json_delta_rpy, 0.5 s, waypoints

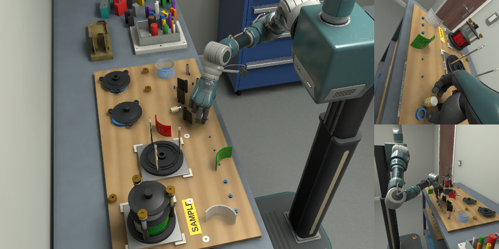R 349 -157 60, 13 -7 -99, 51 86 0, 34, tips 15 22 124, 23 72 125, 6 71 126, -10 40 66, -21 39 60. Base. Camera 627 813 1088, -15 -67 -73, -97 22 0

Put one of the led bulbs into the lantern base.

{"arm": {"position": {"x": 0.1, "y": -0.3, "z": -1.1}, "rotation": {"roll": 0.0, "pitch": 0.3, "yaw": 0.2}, "grip": 0.24, "thumb": {"thumb_x": 0.0, "thumb_y": 6.0, "thumb_z": 0.0}, "index": {"index_x": 0.0, "index_y": -4.0, "index_z": 0.0}, "middle": {"middle_x": 0.0, "middle_y": -6.9, "middle_z": 0.0}, "ring": {"ring_x": -0.2, "ring_y": -0.6, "ring_z": 0.1}, "little": {"little_x": 0.7, "little_y": -0.6, "little_z": -0.5}}, "base": {"forward": -0.8, "left": 0.5, "turn_left": 0.0}}
